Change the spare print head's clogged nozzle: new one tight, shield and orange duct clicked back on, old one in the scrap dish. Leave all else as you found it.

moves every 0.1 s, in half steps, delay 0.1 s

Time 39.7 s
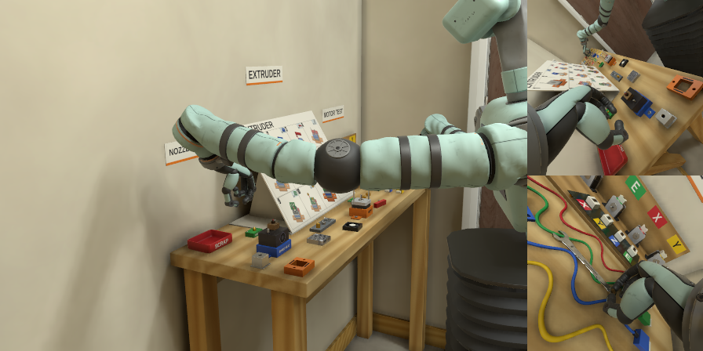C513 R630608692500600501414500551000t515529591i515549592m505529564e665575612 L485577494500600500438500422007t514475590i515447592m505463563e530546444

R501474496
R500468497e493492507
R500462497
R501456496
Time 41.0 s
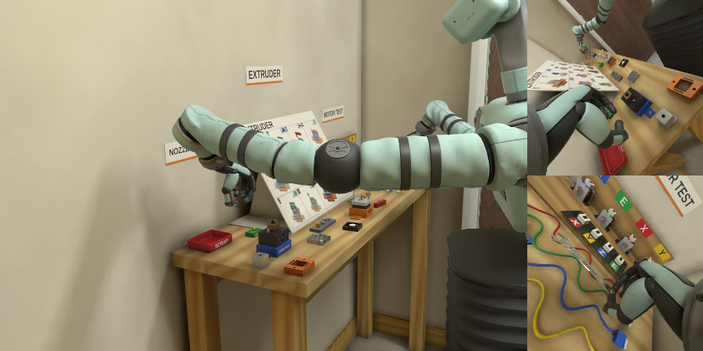C513 R631596691500600501414500551000t515529591i515549592m505529564e666571613 L485577494500600500438500422007t514475590i515447592m505463563e530547444

R473472467473498515500
R472470466470496518500
R469470463469496517500
R466470460469498517500
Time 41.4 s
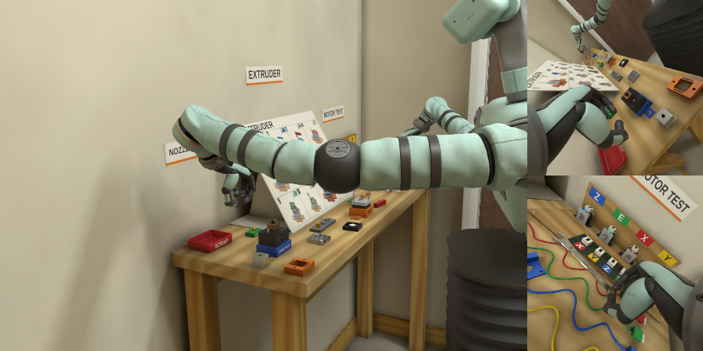C513 R624591685489598481413500549000t515529591i515549592m505529564e664567615 L485577494500600500438500422007t514475590i515447592m505463563e530547444

R462470453470498518500
R456472447470496518500
R451474439472496517500
R447476432474498514500
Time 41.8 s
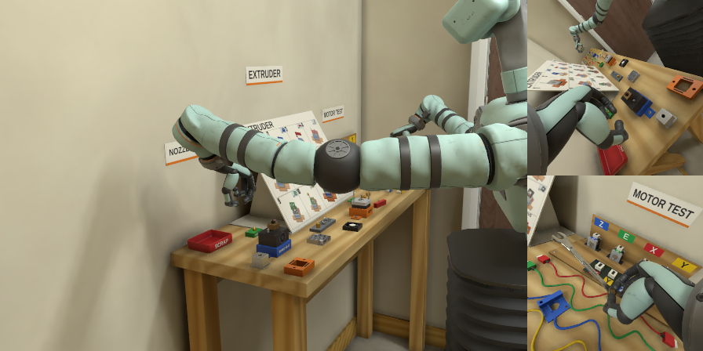C513 R615585674478589459412500547000t515529591i515549592m505529564e663566616 L485577494500600500438500422007t514475590i515447592m505463563e530547444

R445480425480498511500
R445484422486498508500e507540482
R444488421489498508500
R442490419490498507500
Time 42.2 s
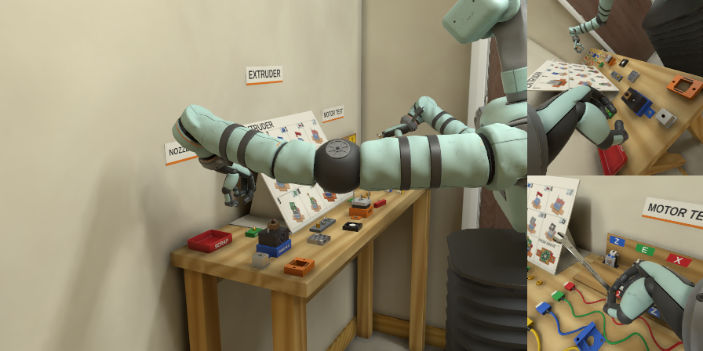C513 R603581658473580446411500545000t515529591i515549592m505529564e666573612 L485577494500600500438500422007t514475590i515447592m505463563e530547444

R442490419491498506500
R444490421493498504500e492530486
R444492421493498504500e487530487
R442490419491500506500e486528489
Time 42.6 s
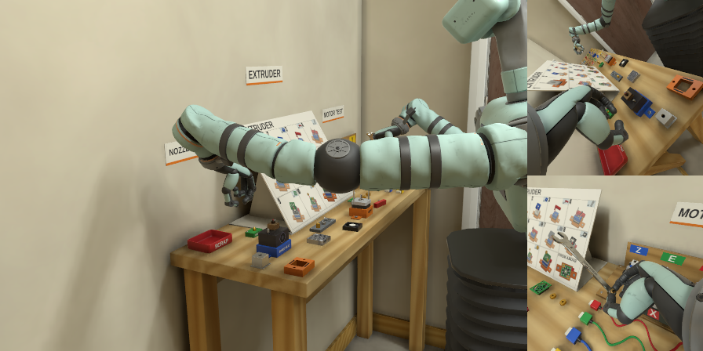C513 R590579641471575441410500544000t515529591i515549592m505529564e667580608 L485577494500600500438500422007t514475590i515447592m505463563e530546444

R444490421491500506500e483524491
R444490421493498504500e477522494
R442490419494498506500
R441490421494498506500
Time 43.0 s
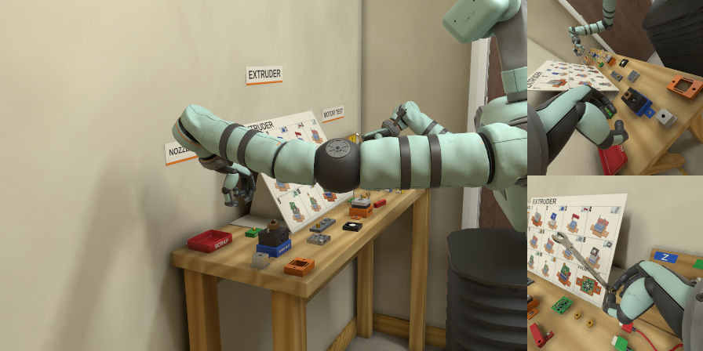C513 R578578623470571436410501543000t515529591i515549592m505529564e664585606 L485577494500600500438500422007t514475590i515447592m505463563e530546444

R444490421493498504500
R444490421493500504500e462520496
R444490421494500506500e455522494
R447490421494498506500e455518497
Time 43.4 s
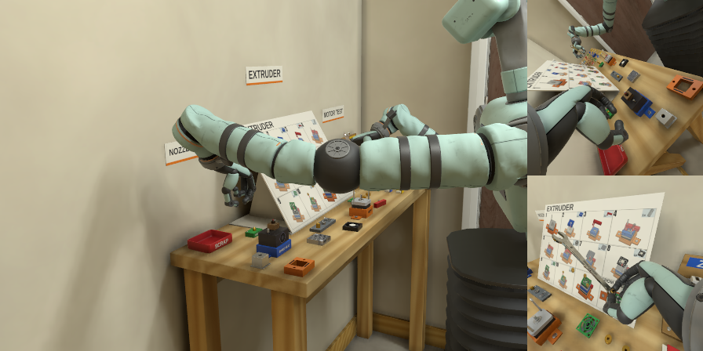C513 R565576605469567433409501542000t515529591i515549592m505529564e658589606 L485577494500600500438500422007t514475590i515447592m505463563e530546444

R449492421e453514498
R449494421e451512498
R451494419e448508498
R455496421503500500500e445504501
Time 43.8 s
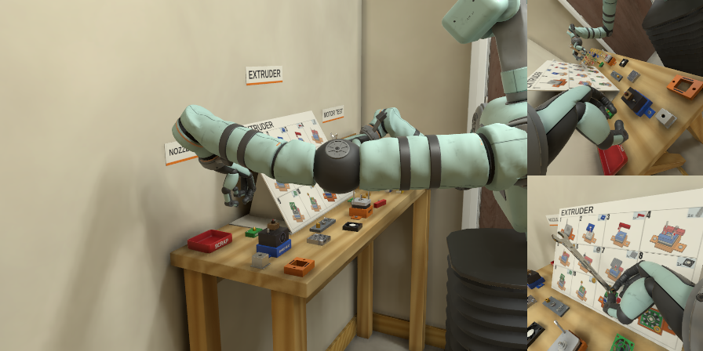C513 R553575588469565431409501542000t515529591i515549592m505529564e648591605 L484577494500600500438500422007t514475590i515447592m505463563e530546444

R459496419510502496500e439492507
R464496418517504492500e431478512
R469494418523508489500e422462518
R476494422526510486500e414450518
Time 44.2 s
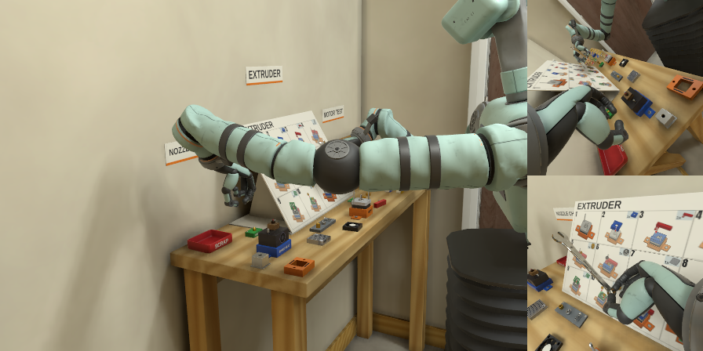C513 R544576570471571436410501543000t515529591i515549592m505529564e635589607 L484577494500600500438500422007t514475590i515447592m505463563e530547444

R482494431527510485500e408442512
R485496436528512483500e402438504
R486496441528512483500e398436491
R489496441527510482500e395434480
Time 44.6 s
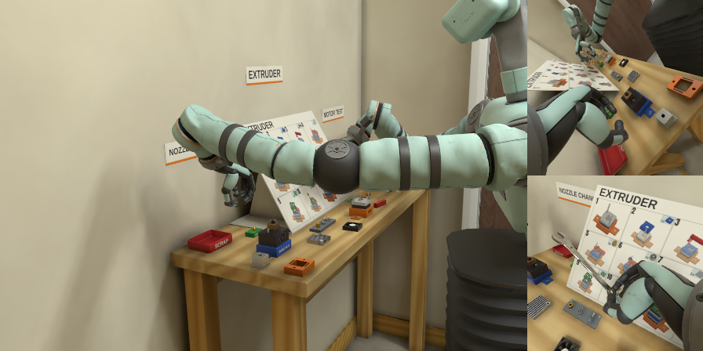C513 R540576555475586455414502551000t515529591i515549592m505529564e615577609 L484577494500600500438500422007t514475590i515447592m505463563e530547444

R489496441526510483500
R488496442527512485500
R490494450523510486500
R495494463517506489500
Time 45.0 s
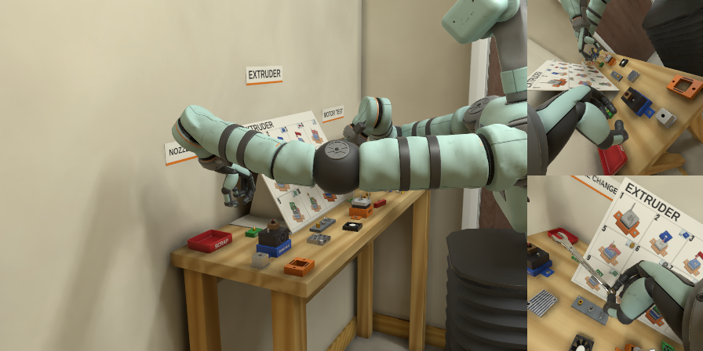C513 R537577543484596476419501558000t515529591i515549592m505529564e593560603 L484577494500600500438500422007t514475590i515447592m505463563e530547443

R499494482509504494500
R501496493
hold
R503496500
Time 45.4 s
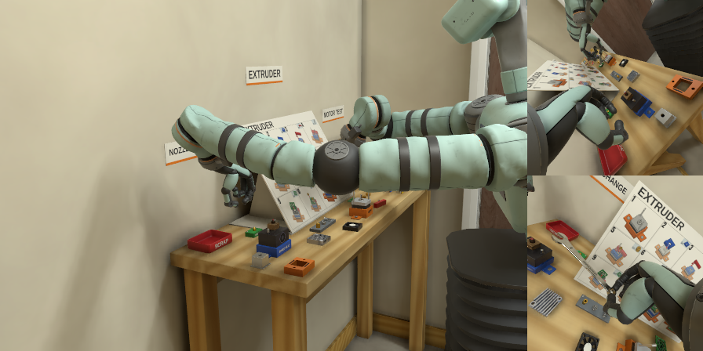C513 R536577538488598485421500561000t515529591i515549592m505529564e585552598 L484577493500600500438500422007t514475590i515447592m505463563e530547443

hold
hold
Re503474506
Re506432511
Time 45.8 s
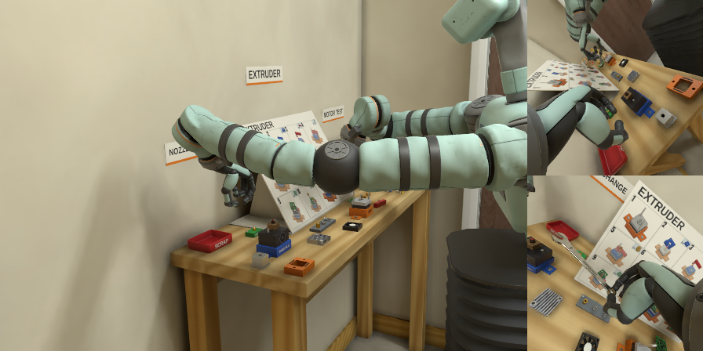C513 R536576538488598485421500561000t515529591i515549592m505529564e585552598 L484577494500600500438500422007t514475590i515447592m505463563e530547443

Re508408511
Re510402504
Re511398494
R501494499e511402486
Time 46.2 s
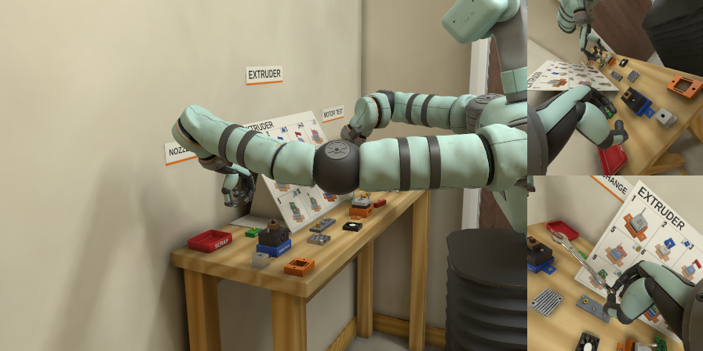C513 R536577538488598485421500561000t515529591i515549592m505529564e587533600 L484577494500600500438500422007t514475590i515447592m505463563e530547443

Re510406476
Re510408468 Le500500508
Re510410456
Re512412449
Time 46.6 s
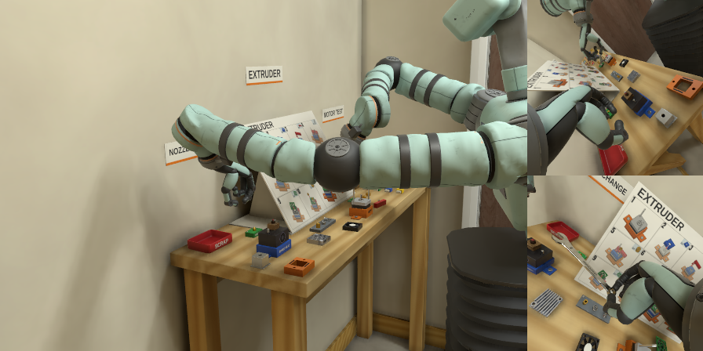C513 R536576538488598485421499561000t515529591i515549592m505529564e590510595 L484577494500600500438500422007t514475590i515447592m505463563e531546444

Re513412439 L504494499
Re512418429
Re513422417
R501494499500500500500e512436418
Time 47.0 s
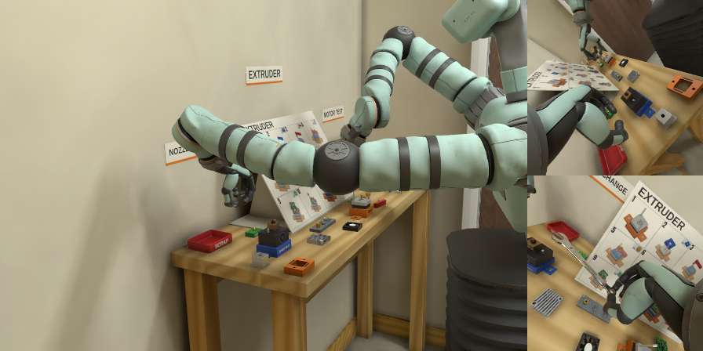C513 R536577538488598485421500561000t515529591i515549592m505529564e593491582 L484577494500600500438500422007t514475590i515447592m505463563e530547444

Re506468452
hold
hold
hold
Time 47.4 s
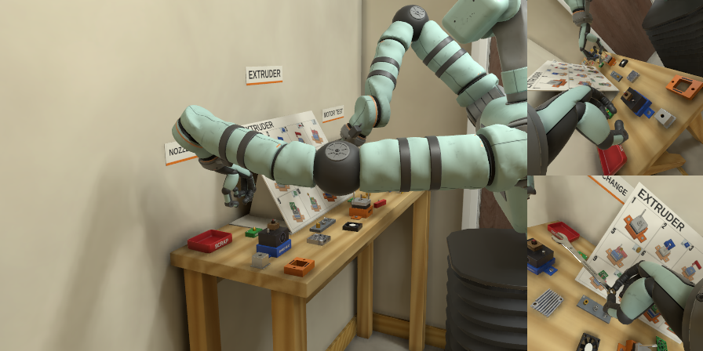C513 R536576538488598485421500561000t515529591i515549592m505529564e596482571 L485577493500600500438500422007t514475590i515447592m505463563e530547444

R490506487506508494500e473512479
R479514473511516489500e451520453
R473518462514520486500e442528442
R473518456516522485500e442534433
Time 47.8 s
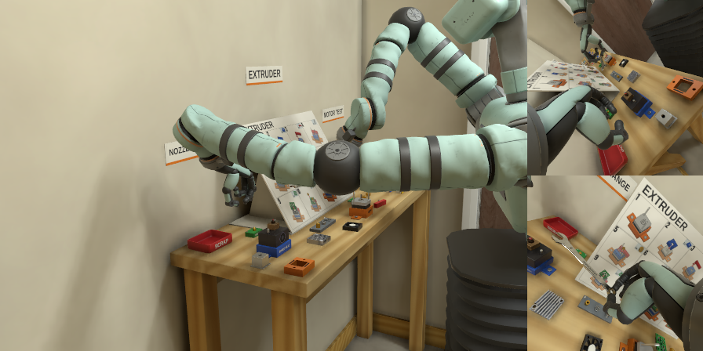C513 R533578536492599490425501566000t515529591i515549592m505529564e591483565 L485577494500600500438500422007t514475590i515447592m505463563e530547443

R483518455511526489500e452532429
R496516456507530493500
R507514459504532496500
R512512460501532499500
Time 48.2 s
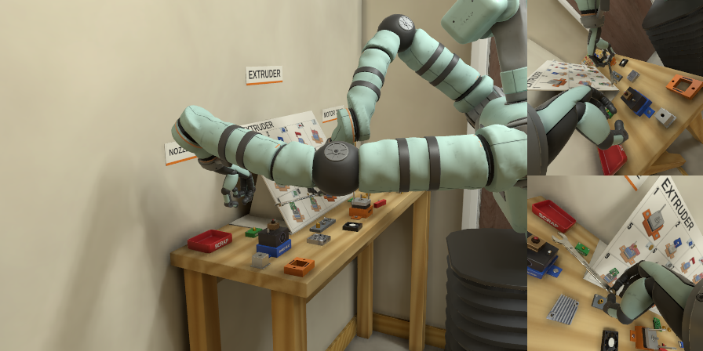C513 R530583526500600500440500580000t515529591i515549592m505529564e581489549 L484577493500600500438500422007t514475590i515447592m505463563e530547443

R514512460499532501500
R514510463499532501500
R513508470500526500500
R510506479500520500500
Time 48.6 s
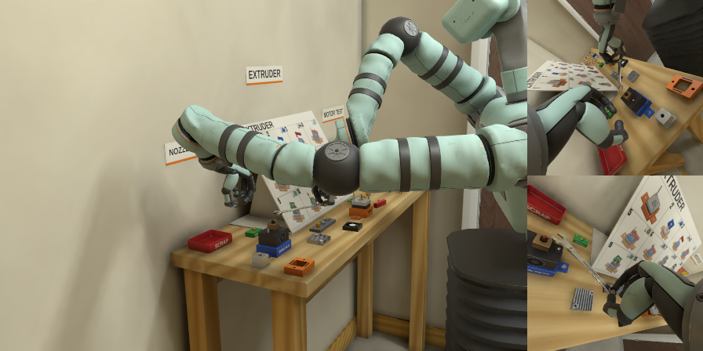C513 R532586517501600500462500592000t515529591i515549592m505529564e579492536 L484577493500600500438500422007t514475590i515447592m505463563e530547443

R507502490
R504498499
hold
hold
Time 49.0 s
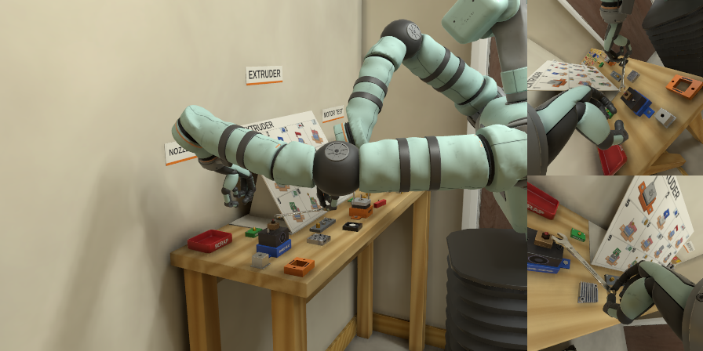C513 R534588514501600500470500595000t515529591i515549592m505529564e579493531 L484577493500600500438500422007t514475590i515447592m505463563e530547443

R501496501500502500500
hold
R503500500499498501500
R503508497499496501500
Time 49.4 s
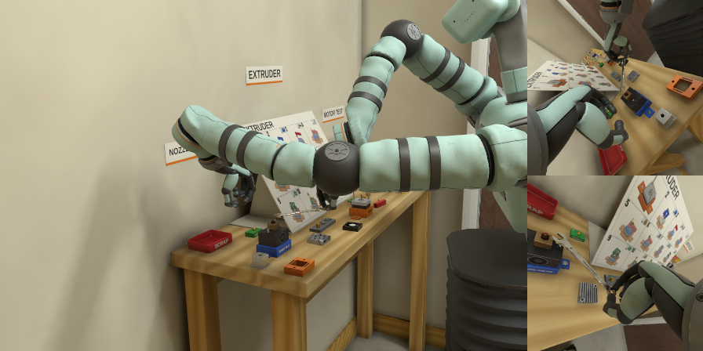C513 R533588514501600500471500596000t515529591i515549592m505529564e579493531 L484577493500600500438500422007t514475590i515447592m505463563e530547443

R501510496499496501500
hold
hold
hold
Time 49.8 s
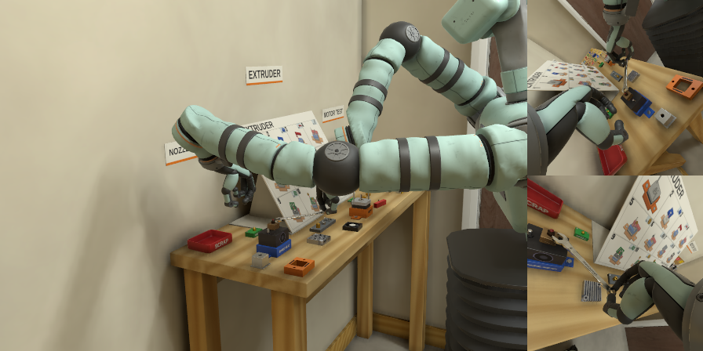C513 R533590513500600499468501595000t515529591i515549592m505529564e578494531 L484577493500600500438500422007t514475590i515447592m505463563e530547443

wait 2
R504496504
R503498506
R503498503
hold
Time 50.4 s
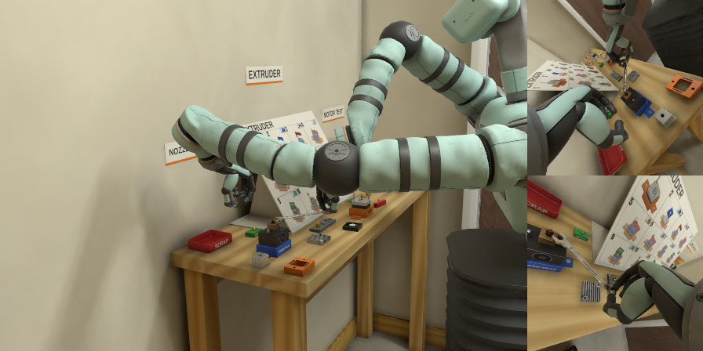C513 R533590514500600499468501595000t515529591i515549592m505529564e578494531 L484577493500600500438500422007t514475590i515447592m505463563e530547443

hold
hold
R500498500
R497498497
R497498497499498501500
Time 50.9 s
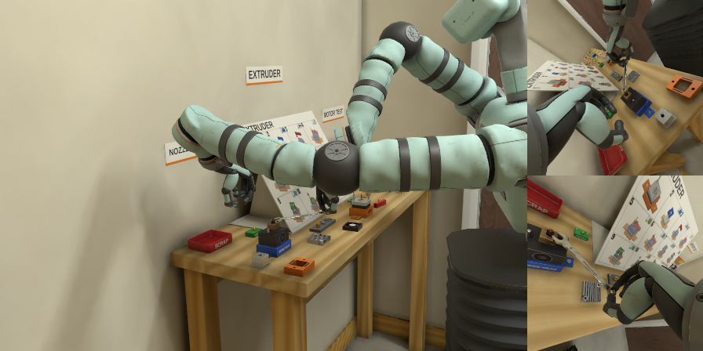C513 R533590514500600499468501595000t515529591i515549592m505529564e578494531 L484577493500600500438500422007t514475590i515447592m505463563e530547443

R496498499
R496498499
R496498496e487516510
R496498496e486518514
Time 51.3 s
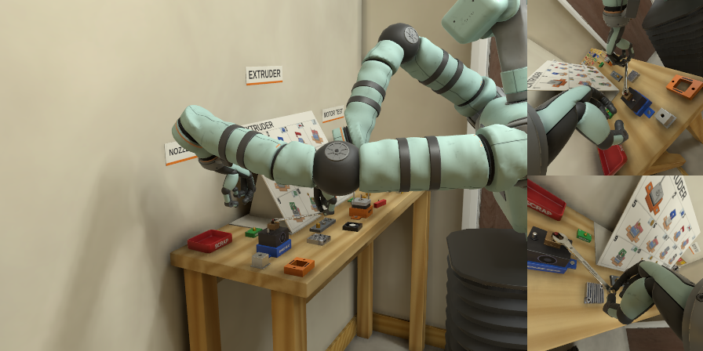C513 R532590513500600499468501595000t515529591i515549592m505529564e578495531 L484577493500600500438500422007t514475590i515447592m505463563e530547443

R496498499e486518514
R497498500500500500500e490514507
hold
hold
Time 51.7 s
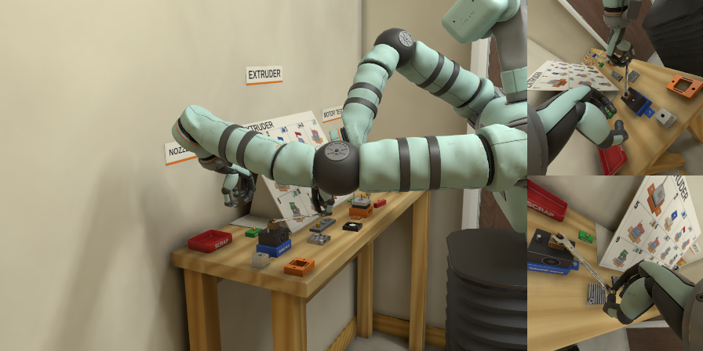C513 R531590512500600499468501595000t515529591i515549592m505529564e576498533 L485577493500600500438500422007t514475590i515447592m505463563e530547443

hold
R501498504500496500500
R500498508500492500500
R497498514500488500500
R496498518500484500500
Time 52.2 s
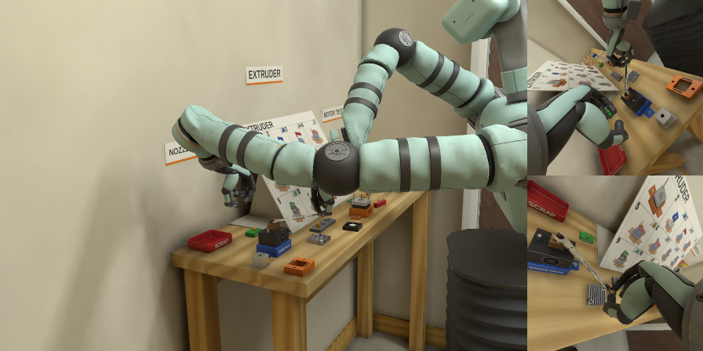C513 R530590513500600499465501594000t515529591i515549592m505529564e576498534 L484577493500600500438500422007t514475590i515447592m505463563e530547443

R494496520499480501500
R493496521499476501500
R491496523500474500500
R489498528500474500500
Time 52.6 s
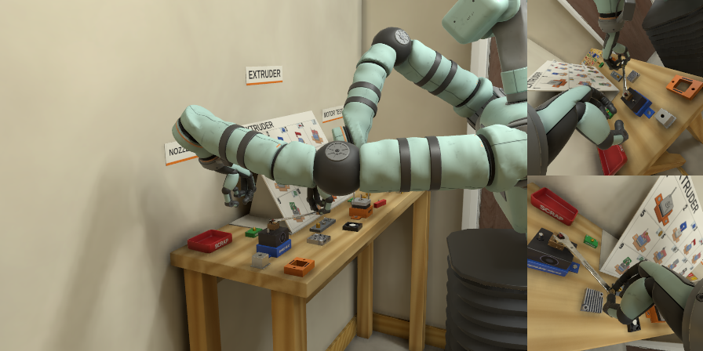C513 R529590517500600498451501587000t515528591i515549592m505529564e576497540 L485577493500600500438500422007t514475590i515447592m505463563e530547443

R486498531500472500500
R483498531500470500500
R481498530500468500500
R480496528501468501500
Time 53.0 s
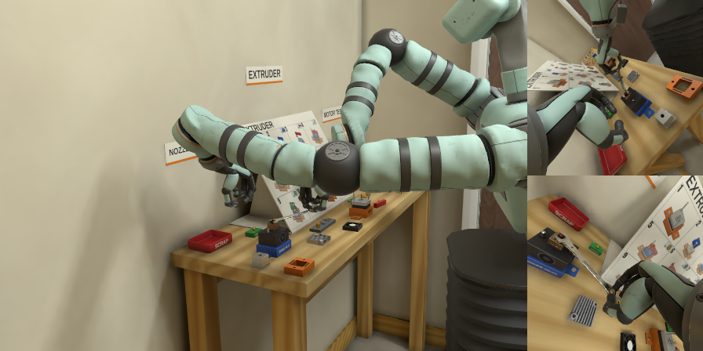C513 R525591522501600499433501575000t515528591i515549592m505529564e575497550 L485577493500600500438500422007t514475590i515447592m505463563e530547443

R481496524501470501500
R483498520500474500500
R486496517500478500500
R490496513500482500500
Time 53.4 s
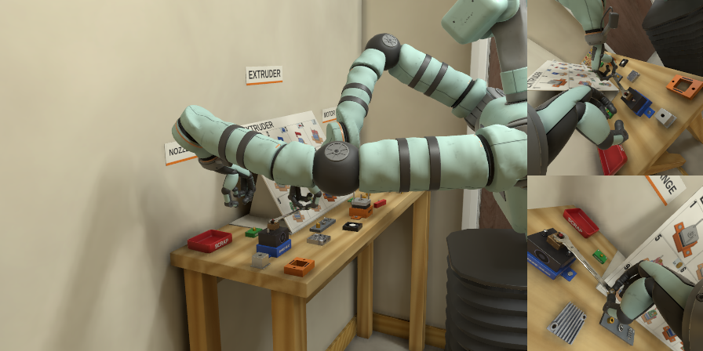C513 R521591527501600499418501558000t515529591i515549592m505529564e576499560 L484577493500600500438500422007t514475590i515447592m505463563e530547443

R494496508500488500500
R497496506500494500500
R500498503
R501498501499498501500
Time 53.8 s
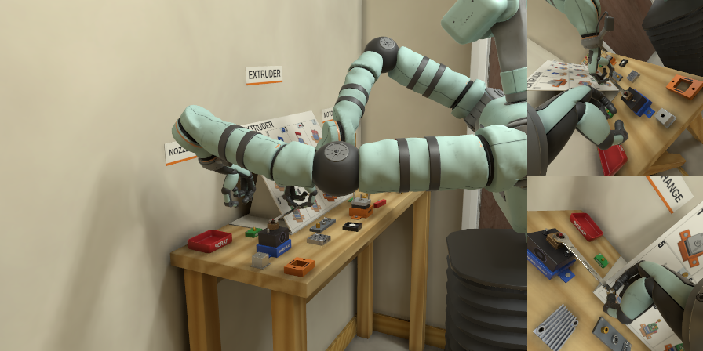C513 R518590529501600500413501549000t515529591i515549592m505529564e576500564 L484577493500600500438500422007t514475590i515447592m505463563e530547443

hold
R503496500500500500500
hold
hold
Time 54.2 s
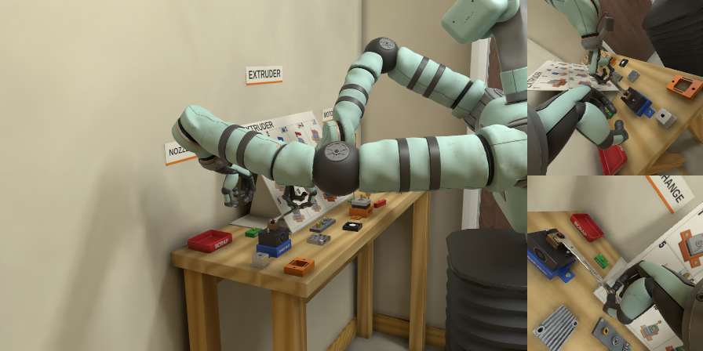C513 R518591529501600499413501549000t515529591i515549592m505529564e576501565 L484577493500600500438500422007t514475590i515447592m505463563e530547443

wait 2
R507498499500504500500
R511498494500510500500
R513496493500512500500
R511496494500510500500
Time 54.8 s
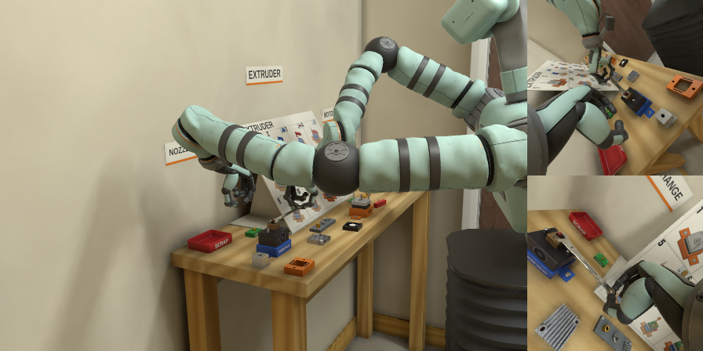C513 R519591529501600499415501552000t515529591i515549592m505529564e576500563 L484577494500600500438500422007t514475590i515447592m505463563e530547443

R508496497500506500500
R506496503
R507496507
R506496509
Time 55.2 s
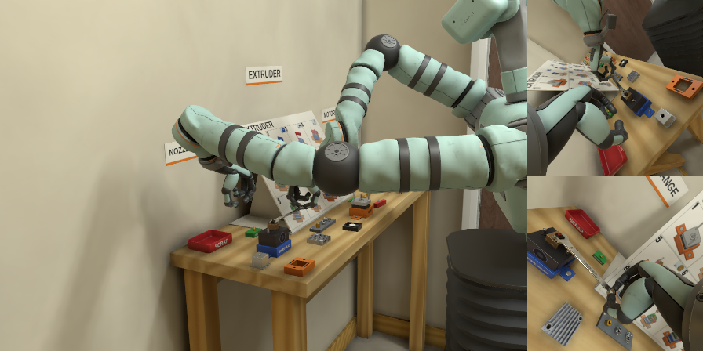C513 R521590528501600499417501556000t515529591i515549592m505529564e576499562 L484577493500600500438500422007t514475590i515447592m505463563e530547443

R506494509
R507490510
R507486507
R504482507 L507498501500502500500
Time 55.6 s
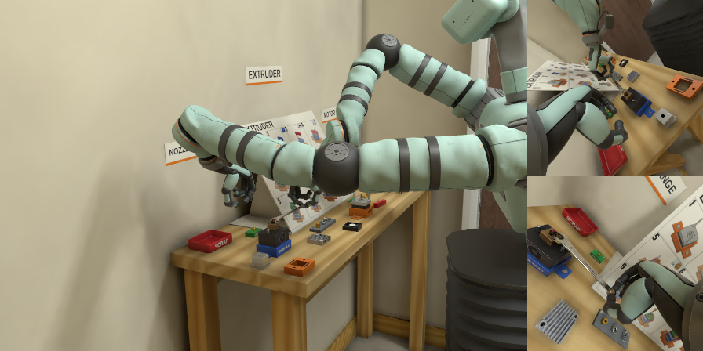C513 R522589530501600499417501556000t515529591i515549592m505529564e578498564 L484577493500600500438500422007t514475590i515447592m505463563e530547443

R499476516500492500500 L523504511500510500500
R497472525500484500500 L542510523501518501500
R504468535500478500500 L558516536500526500500
R517466543500472500500 L566522541500530500500
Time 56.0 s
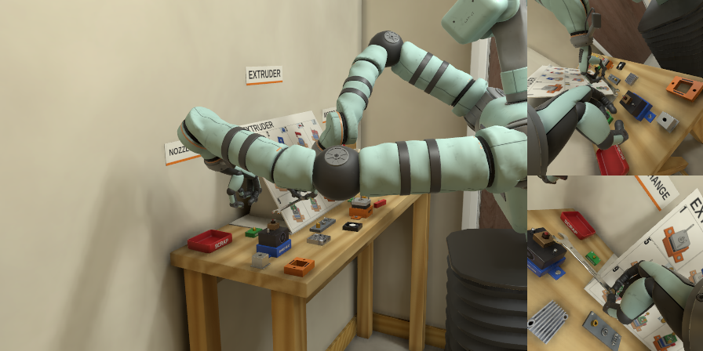C513 R521584534501600499413501549000t515529591i515549592m505529564e582496572 L490579497500600500430500428007t514475590i515447592m505463563e531552444

R537470548500470500500 L562528537500528500500
R554476548500472500500 L549532530500522500500
R556480543500476500500 L530532516501514499500
R549484536500478500500 L513530504
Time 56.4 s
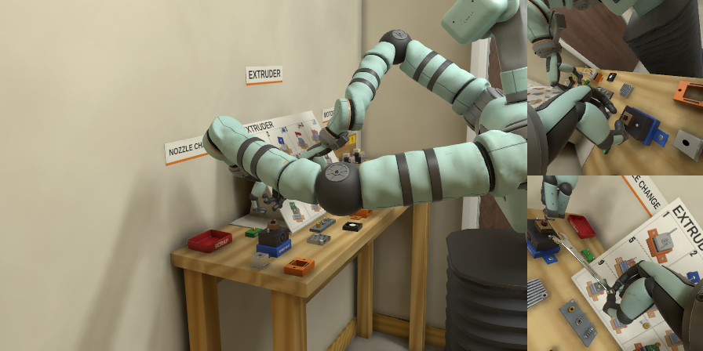C513 R528579544501600499405501531000t515529591i515549592m505529564e592495585 L501585505499600500419499442007t514475590i515446592m505463563e532557445

R535488524500484500500 L504526499
R523492514500490500500 L503522497
R511494506
L501502499t500500501
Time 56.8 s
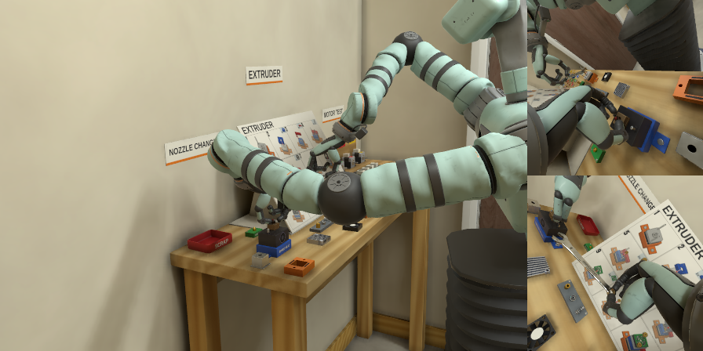C513 R536577550500600499402501518000t515529591i515549592m505529564e602496596 L502592505500600501417500444007t514474590i515446592m505463563e533561446

hold
hold
hold
hold
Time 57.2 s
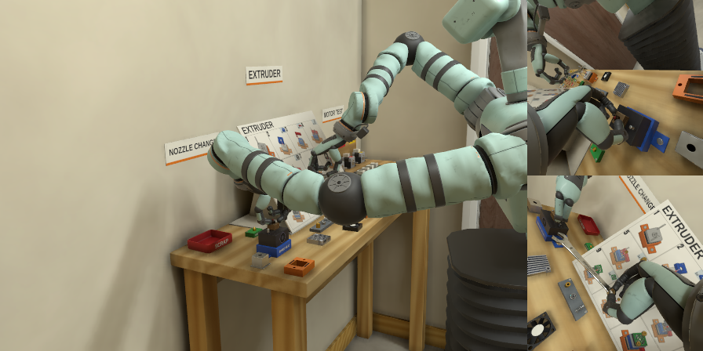C513 R536577550501600500402501518000t515529591i515549592m505529564e602496596 L502592505500600501417500444006t515474589i515446592m505463563e533561446

Lt501500502
hold
Lt500501503
hold
Lt500501503
hold
L503500497t500497501i500505500
L503498497
L503496497t500497500i500500499
R500496497 Lt500501499i500502498
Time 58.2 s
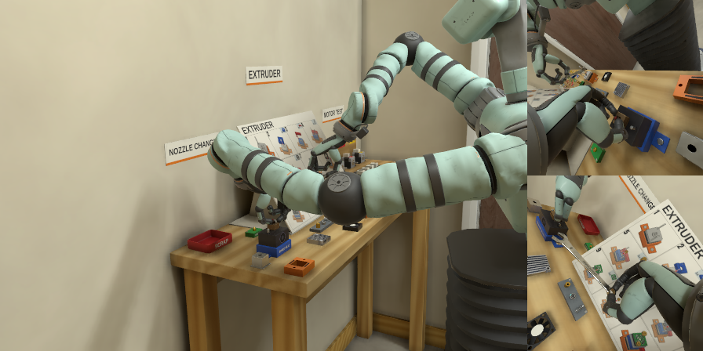C513 R536577550501600499402501518000t515529591i515549592m505529564e602496596 L502591506500600501417500444005t515473591i515447593m505463563e533561446

Lt500498498i501506497m500500498
Lt501495497i502509496m500500497
Lt501493497i502510496
Lt501493497m500500497
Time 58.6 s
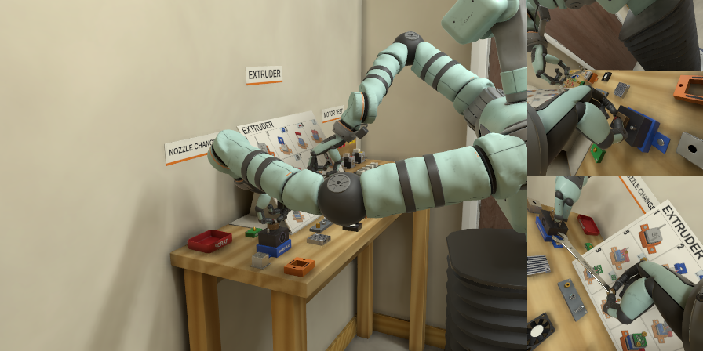C513 R536577550501600499402501518000t515529591i515549592m505529564e602496596 L502591506500600501417500444004t515473590i515448592m505463560e533561446

L501496496500494500500m500500497
L501496496500492500500
Lm500500497
hold
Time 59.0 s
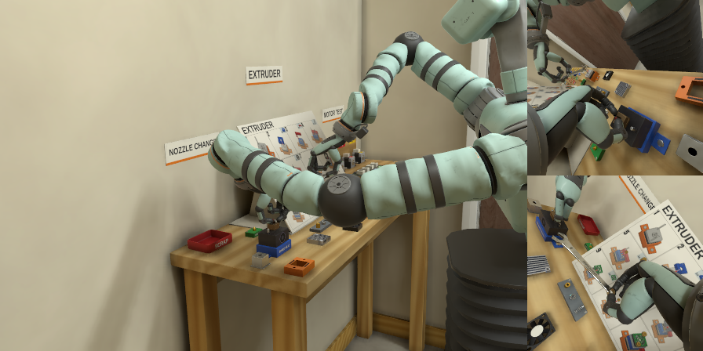C513 R536577550501600499402501518000t515529591i515549592m505529564e602496596 L502591506500600501419501441004t514472590i515448592m505463557e533561445

L503496497m500500498
Lm500500498
Lm500500498
Lm500499498
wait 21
Lt502493497
Li502509495
hold
hold
hold
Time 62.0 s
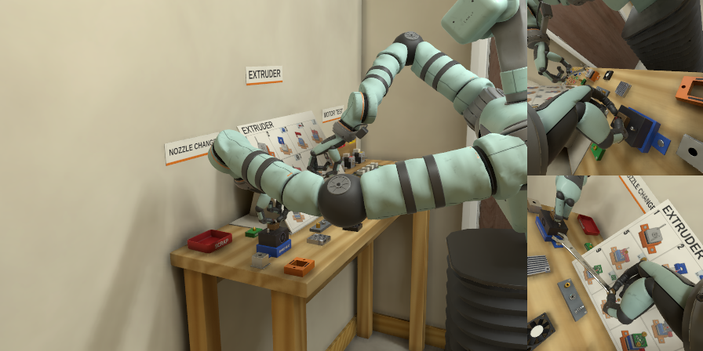C513 R536577550501600499402501518000t515529591i515549592m505529564e602496596 L502591506500600500419501441005t515473590i516448592m505462553e533562445

hold
L501496496
L500494494
hold
Li501510494
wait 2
Li501510494
L503496497
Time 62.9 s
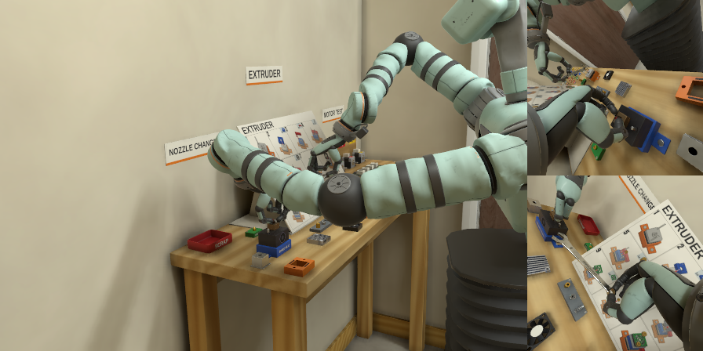C513 R536577550501600499402501518000t515529591i515549592m505529564e602496596 L502591506500600500419501441004t515472590i516448593m505462553e533561445

hold
Lt500492496i501507497
hold
hold
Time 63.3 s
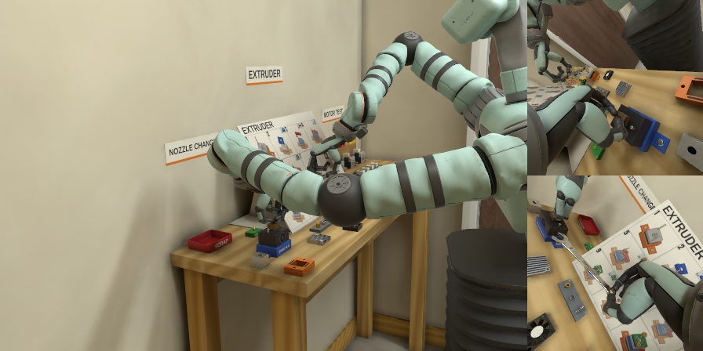C513 R535577550501600500402501518000t515529591i515549592m505529564e602496596 L502591506500600500419501441001t515471590i516453590m505462553e533561445

L503496497t500496498i500503499
L501496496t500500499i500500499
Lt500501500i500499500
Lt500503500i500498499
hold
L503496497t500501500i500497500m500501502
Lt500501500i499497501m500501505
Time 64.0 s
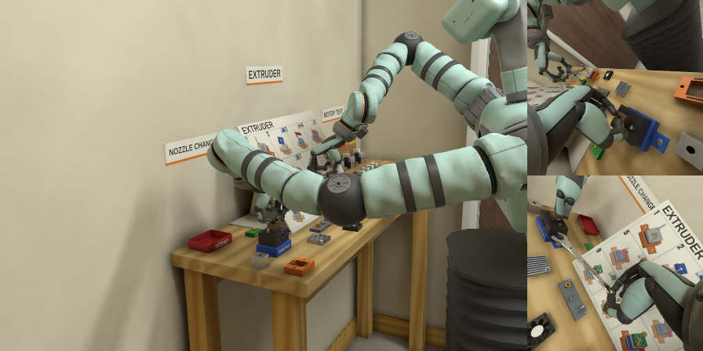C513 R536577550501600500402501518000t515529591i515549592m505529564e602496596 L502591505500600500419501441003t515473590i516452589m505462553e533561445

Li499497502m500501506
Lm500501506
Li500498501m500500505
Lm500500502
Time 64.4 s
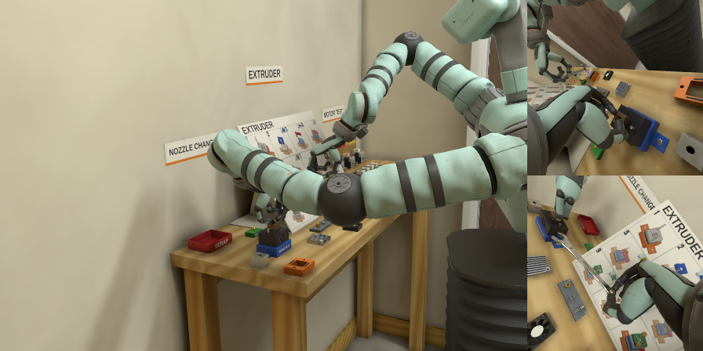C513 R536577550501600500402501518000t515529591i515549592m505529564e602496596 L502591505500600500419501441005t515474590i515448591m505464560e533561445

Lm500499502
hold
hold
Lt499495500i500505500
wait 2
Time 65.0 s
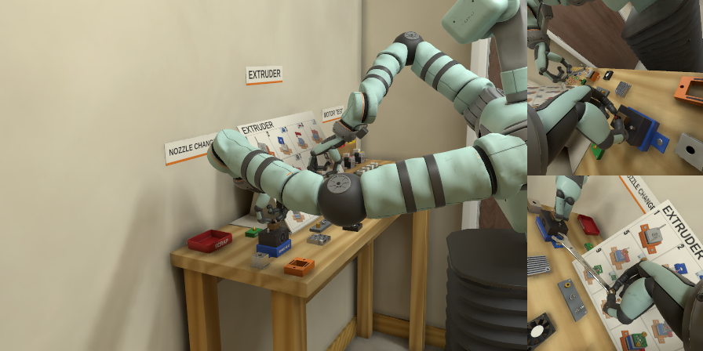C513 R536577550501600500402501518000t515529591i515549592m505529564e602496596 L502591505500600501419501441005t515473590i515448592m505463562e533561445

Li500505500
Lt500503500i500505500
Lt500502500i500501500
Lt501498499i501502498m500500499
